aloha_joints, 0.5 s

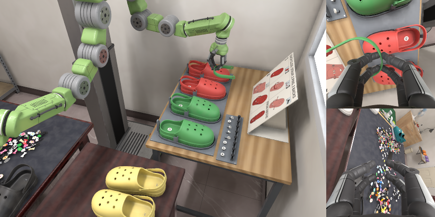R joints 91 22 36 51 -11 -76 92, -46 -889 257, -49 -65 -57, -72 -7 69, 21, tips 18 -19 147, 18 19 147, -18 19 147, -18 -19 147. L joints -7 11 63 33 59 -145 52, 569 134 186, -6 -1 -100, -97 24 6, 0, tips 18 7 146, 18 -8 145, -18 -7 146, -18 7 146. Torso joints 730. Base. Camera 706 -1046 898, -27 70 -66, 94 34 -3
[-0.116, 0.199, 1.106, 0.584, 1.038, -2.538, 0.901, 0.00, 0.018, 0.007, 0.146, 0.018, -0.008, 0.145, -0.018, -0.007, 0.146, -0.018, 0.007, 0.146, 1.580, 0.389, 0.626, 0.893, -0.195, -1.324, 1.608, 0.17, 0.018, -0.019, 0.147, 0.018, 0.019, 0.147, -0.018, 0.019, 0.147, -0.018, -0.019, 0.147, 0.730, 0.000, 0.000, 0.000]

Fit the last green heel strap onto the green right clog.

[-0.419, 0.143, 1.280, 0.442, 1.114, -2.569, 1.207, 0.00, 0.017, -0.012, 0.135, 0.019, 0.021, 0.127, -0.017, 0.023, 0.128, -0.017, -0.023, 0.127, 1.580, 0.389, 0.629, 0.894, -0.193, -1.329, 1.607, 0.17, 0.018, -0.018, 0.146, 0.018, 0.019, 0.147, -0.018, 0.019, 0.147, -0.018, -0.019, 0.147, 0.728, 0.000, 0.000, 0.000]
